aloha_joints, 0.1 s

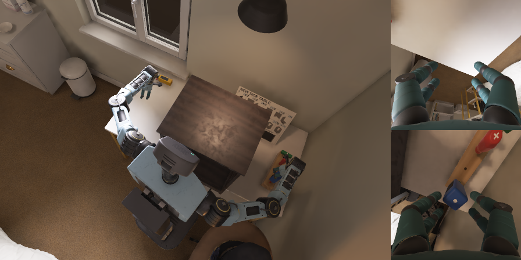R joints 56 45 -55 52 66 -83 53, 556 -434 982, 0 0 -100, 62 -79 0, 50, tips 18 -33 131, 19 33 131, -19 33 131, -19 -33 131. L joints 47 62 -52 62 62 -88 36, 451 564 991, -17 20 -97, -76 -64 0, 64, tips 19 40 131, 19 -40 131, -19 -40 131, -19 40 131. Torso joints 868. Base. Camera -126 -163 2448, 36 19 -91, 62 -78 8
[0.815, 1.081, -0.909, 1.084, 1.078, -1.544, 0.636, 0.57, 0.019, 0.040, 0.131, 0.019, -0.040, 0.131, -0.019, -0.040, 0.131, -0.019, 0.040, 0.131, 0.978, 0.791, -0.961, 0.907, 1.158, -1.443, 0.922, 0.45, 0.018, -0.033, 0.131, 0.019, 0.033, 0.131, -0.019, 0.033, 0.131, -0.019, -0.033, 0.131, 0.868, 0.000, 0.000, 0.000]

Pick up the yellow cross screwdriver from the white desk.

[0.814, 1.082, -0.909, 1.085, 1.079, -1.543, 0.637, 0.57, 0.019, 0.040, 0.131, 0.019, -0.040, 0.131, -0.019, -0.041, 0.130, -0.019, 0.040, 0.131, 0.962, 0.772, -0.963, 0.875, 1.151, -1.411, 0.910, 0.45, 0.018, -0.033, 0.131, 0.019, 0.033, 0.132, -0.019, 0.033, 0.131, -0.019, -0.033, 0.131, 0.868, 0.000, 0.000, 0.000]
